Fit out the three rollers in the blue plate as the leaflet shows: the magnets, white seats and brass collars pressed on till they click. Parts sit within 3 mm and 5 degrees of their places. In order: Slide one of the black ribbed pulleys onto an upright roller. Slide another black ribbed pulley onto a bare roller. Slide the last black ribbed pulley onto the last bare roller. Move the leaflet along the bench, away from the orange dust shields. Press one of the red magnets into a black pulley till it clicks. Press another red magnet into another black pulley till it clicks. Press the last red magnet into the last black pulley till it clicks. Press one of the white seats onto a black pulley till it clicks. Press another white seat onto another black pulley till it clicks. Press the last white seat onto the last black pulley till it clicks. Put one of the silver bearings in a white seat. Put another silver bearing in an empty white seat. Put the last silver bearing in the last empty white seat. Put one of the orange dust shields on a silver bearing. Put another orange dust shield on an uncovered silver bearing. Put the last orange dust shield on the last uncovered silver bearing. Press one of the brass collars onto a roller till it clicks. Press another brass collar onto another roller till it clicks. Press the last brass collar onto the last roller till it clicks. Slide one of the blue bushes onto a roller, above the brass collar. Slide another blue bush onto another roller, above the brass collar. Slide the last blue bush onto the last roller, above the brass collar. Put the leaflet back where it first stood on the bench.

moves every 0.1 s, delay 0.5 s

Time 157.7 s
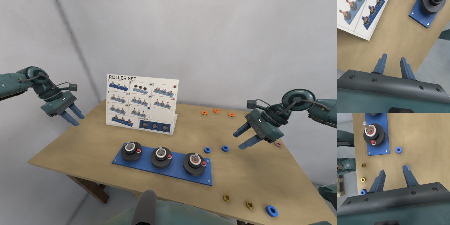C538 R575593322457590504511500599048e632540252 L396589348528596502507500400038e381532272

R555511515499511497500
R554514515499511497500
R553518515499510497500
R551522514500510498500
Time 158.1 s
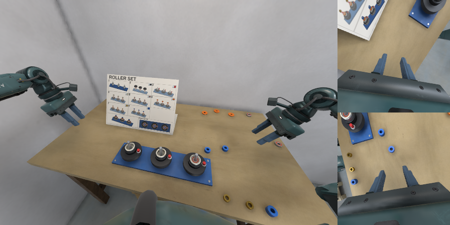C538 R599595328461592511527500596048e633540249 L396589348528596502507500400038e381532272

R543525513500509498500
R534528510500507498500
R523528507500504498500
R514526504500503499500
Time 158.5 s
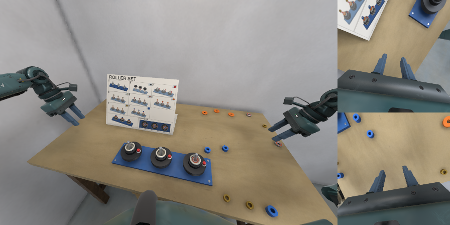C538 R622600334466593515542501591048e632541253 L396589348528596502507500400038e381532272

R506519503500502499500
R503513501
R501506501
R500502500
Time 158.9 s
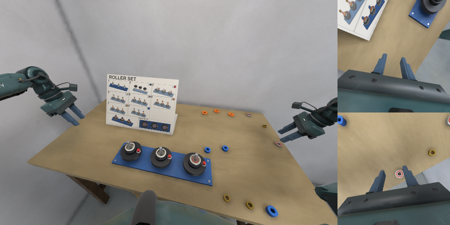C538 R639610339470594518552500586048e631544261 L396589348528596502507500400038e381532272

hold
hold
R500501499
R500502498
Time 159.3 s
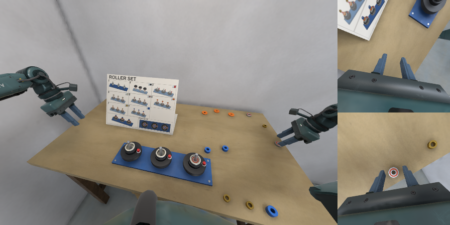C538 R641617339471594518553500585048e630545263 L396589348528596502507500400038e381532272

R501504497
R501505497
R500506498
R500507500
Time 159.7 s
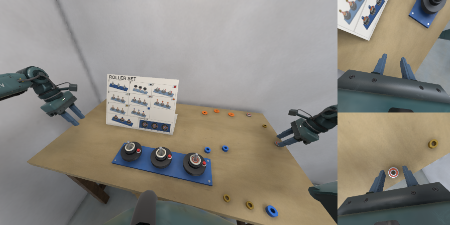C538 R641618339471594519553500585048e630545263 L396589348528596502507500400038e381532272

R500506500
R500505500
hold
R500502500
